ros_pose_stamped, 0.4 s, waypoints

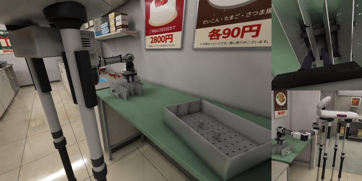R 745 110 69, 0 0 -100, -91 42 0, 30. Base. Camera -109 -502 376, 79 52 -33, 54 -84 -4
pose: {position: {x: 0.7451, y: 0.1095, z: 0.0689}, orientation: {x: 0.540, y: -0.842, z: 0.000, w: 0.000}}
gripper: {position: 0.0297}
base: {forward: 0.0000, left: 0.0000, turn_left: 0.000}

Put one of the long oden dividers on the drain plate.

pose: {position: {x: 0.7452, y: 0.1096, z: 0.0692}, orientation: {x: 0.540, y: -0.842, z: 0.001, w: 0.000}}
gripper: {position: 0.0000}
base: {forward: -0.0004, left: 0.0003, turn_left: 0.000}
